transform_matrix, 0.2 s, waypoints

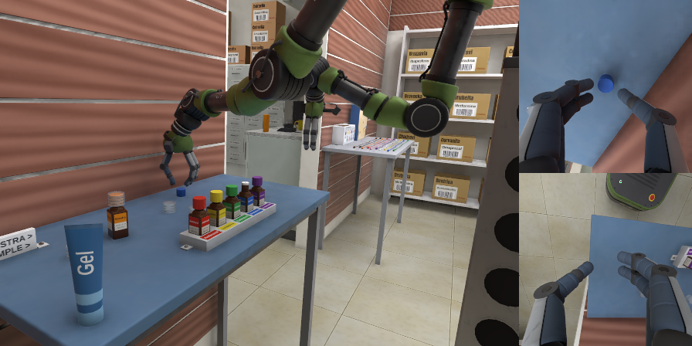R 477 -182 945, -3 6 -100, -42 90 7, 34, tips 0 -26 145, 12 25 147, -12 25 147. L 704 174 835, -5 -3 -100, 87 50 -5, 34, tips 0 26 146, 12 -25 146, -12 -25 146. Base. Camera -155 765 1091, 66 -72 -22, -73 -68 4
right matrix: -0.906 -0.422 -0.027 0.477 -0.423 0.904 0.063 -0.182 -0.002 0.068 -0.998 0.945; gripper: 0.034; thumb: 0.000 -0.026 0.145; index: 0.012 0.025 0.147; middle: -0.012 0.025 0.147
left matrix: -0.499 0.866 -0.046 0.704 0.867 0.498 -0.028 0.174 -0.002 -0.054 -0.999 0.835; gripper: 0.034; thumb: 0.000 0.026 0.146; index: 0.012 -0.025 0.146; middle: -0.012 -0.025 0.146
base: 0.000 0.000 0.000

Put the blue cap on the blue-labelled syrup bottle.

right matrix: -0.906 -0.422 -0.027 0.477 -0.423 0.904 0.062 -0.182 -0.002 0.068 -0.998 0.944; index: 0.012 0.026 0.146
left matrix: -0.499 0.866 -0.045 0.703 0.867 0.498 -0.028 0.175 -0.002 -0.053 -0.999 0.821; middle: -0.012 -0.024 0.146
